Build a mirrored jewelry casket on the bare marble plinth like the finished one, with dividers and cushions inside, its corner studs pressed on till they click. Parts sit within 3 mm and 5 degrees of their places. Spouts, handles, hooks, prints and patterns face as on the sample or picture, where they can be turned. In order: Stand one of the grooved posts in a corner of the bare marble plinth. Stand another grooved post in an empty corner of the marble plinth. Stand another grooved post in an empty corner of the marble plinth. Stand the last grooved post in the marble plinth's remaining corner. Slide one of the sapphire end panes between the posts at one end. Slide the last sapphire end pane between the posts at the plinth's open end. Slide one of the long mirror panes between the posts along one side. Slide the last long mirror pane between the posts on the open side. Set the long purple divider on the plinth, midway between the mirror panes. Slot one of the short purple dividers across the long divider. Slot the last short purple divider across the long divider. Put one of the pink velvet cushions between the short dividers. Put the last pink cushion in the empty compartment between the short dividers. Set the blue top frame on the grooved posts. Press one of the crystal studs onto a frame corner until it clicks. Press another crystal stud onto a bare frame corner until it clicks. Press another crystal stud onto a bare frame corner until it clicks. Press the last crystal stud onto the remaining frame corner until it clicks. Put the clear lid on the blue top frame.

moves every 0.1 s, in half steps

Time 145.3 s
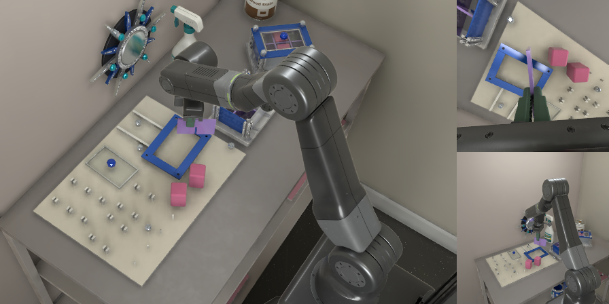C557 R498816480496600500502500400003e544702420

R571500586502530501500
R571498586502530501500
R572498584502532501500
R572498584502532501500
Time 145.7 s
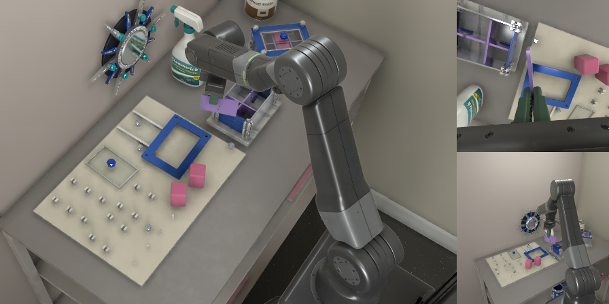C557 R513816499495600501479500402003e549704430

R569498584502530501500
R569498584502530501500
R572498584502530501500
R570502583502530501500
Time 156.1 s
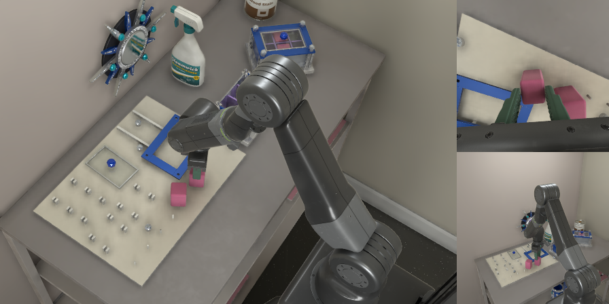C557 R502845461500600500491500400036e532709420

R501500498500500500497
hold
hold
R501486498
R503468500
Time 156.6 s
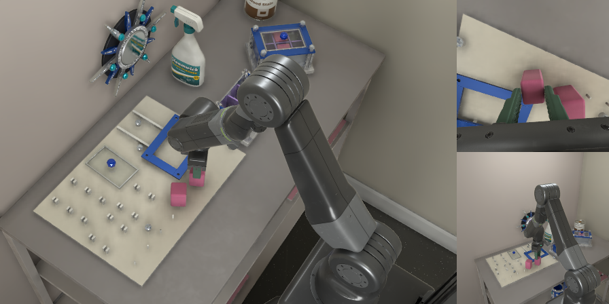C557 R502843461500600500491500400035e532708419

R503440502
R506416505500502500500
R512400514500504500500
R521398528500508500500
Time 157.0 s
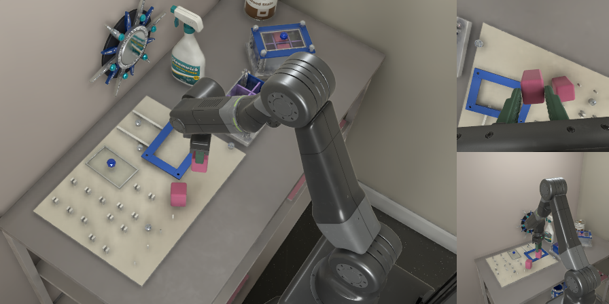C557 R504825463500600500489500401035e541700414

R536410549500512500500
R548428566500516500500
R558454579500520500500
R562476587500522500500
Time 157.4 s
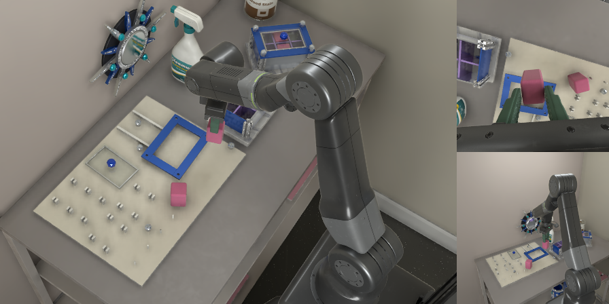C557 R514812478499600500476500403035e552696415

R564490591501522498500
R566496592501522498500
R567498590500524500500
R567498590500524500500
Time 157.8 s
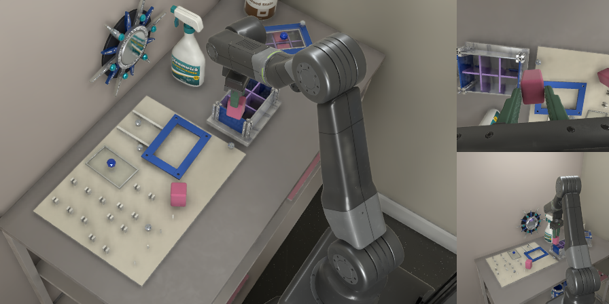C557 R528812498500600499460499408035e556699426

R566498589501522498500
R564502588501522498500
R555520574502518501500
R541538556502514501500
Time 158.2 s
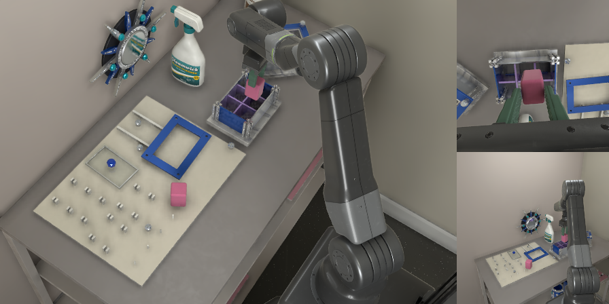C557 R540815516499600499447499415035e560706438

R521542528501508498500
R506532509
R501516498
hold
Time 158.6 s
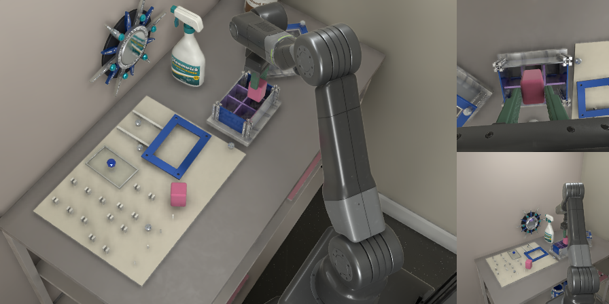C557 R542821519500600499445500416035e559710444

hold
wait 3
R499498494
R499496494
hold
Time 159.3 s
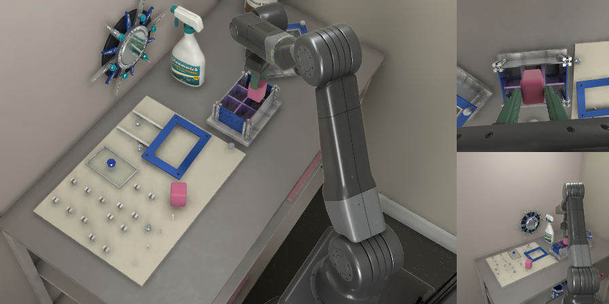C557 R542820518500600500445500416035e559710444

hold
hold
R500508497
R500520497
R500532497
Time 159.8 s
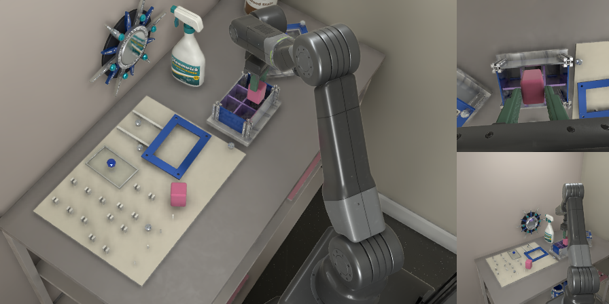C557 R542823518500600500445500416035e559711444

R500538497
R500544497
R500546497
R500546497
